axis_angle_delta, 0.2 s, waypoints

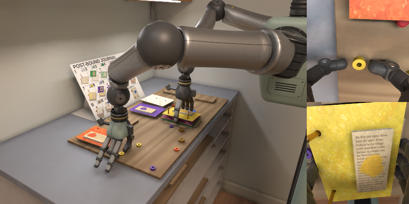R 451 -7 905, 2 1 -100, 0 -100 -1, 111, tips 0 -66 146, 23 68 148, 0 63 147, -23 62 147. L 517 379 873, 0 0 -100, -1 -100 0, 27, tips 0 23 129, 23 -102 129, 0 -22 131, -23 -100 131. Base. Camera 49 948 1373, 47 -80 -37, -86 -51 1

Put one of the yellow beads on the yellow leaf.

right position: 0.0 0.0 0.0; rotation: -0.12 0.10 -0.99 0.5; gripper: 10.9; thumb: 0.0 0.1 0.0; index: 0.0 0.0 0.0; middle: 0.0 -0.2 0.0; ring: 0.0 -0.1 0.0
left position: 0.0 -0.1 -0.3; rotation: 0.49 -0.87 0.00 0.6; gripper: 1.8; thumb: 0.0 -0.6 0.0; index: 0.0 0.0 0.0; middle: 0.0 0.5 0.0; ring: 0.0 -0.3 -0.2
base: 0.0 0.0 0.0
